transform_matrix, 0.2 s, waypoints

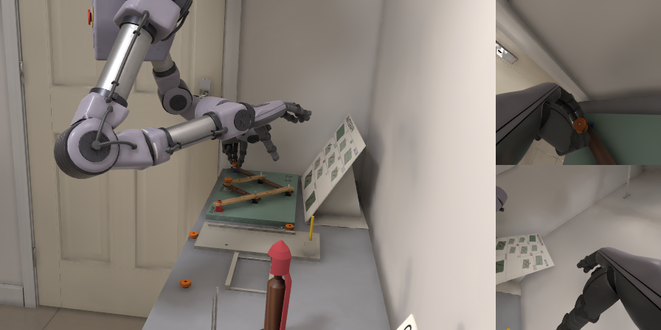R 351 -149 346, 70 8 -71, 60 48 64, 96, tips 15 -12 123, 26 105 124, 5 106 125, -16 106 122, -40 102 103. L 426 532 57, 1 0 -100, 23 -97 0, 28, tips 15 -26 123, 22 -68 125, 5 -68 125, -12 -42 58, -27 -39 53. Base. Camera -109 -1347 690, 28 91 -31, 96 -28 6
right matrix: -0.389 0.595 0.703 0.351 0.874 0.480 0.077 -0.149 -0.292 0.644 -0.707 0.346; gripper: 0.096; thumb: 0.015 -0.012 0.123; index: 0.026 0.105 0.124; middle: 0.005 0.106 0.125; ring: -0.016 0.106 0.122; little: -0.040 0.102 0.103
left matrix: 0.973 0.232 0.005 0.426 0.232 -0.973 -0.001 0.532 0.005 0.002 -1.000 0.057; gripper: 0.028; thumb: 0.015 -0.026 0.123; index: 0.022 -0.068 0.125; middle: 0.005 -0.068 0.125; ring: -0.012 -0.042 0.058; little: -0.027 -0.039 0.053
base: 0.000 0.000 0.000

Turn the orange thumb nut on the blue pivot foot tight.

right matrix: -0.390 0.596 0.702 0.351 0.873 0.481 0.077 -0.149 -0.291 0.644 -0.708 0.346
left matrix: 0.973 0.230 -0.001 0.425 0.230 -0.973 -0.001 0.532 -0.001 0.000 -1.000 0.057; index: 0.022 -0.069 0.125; ring: -0.012 -0.041 0.061; little: -0.027 -0.038 0.056
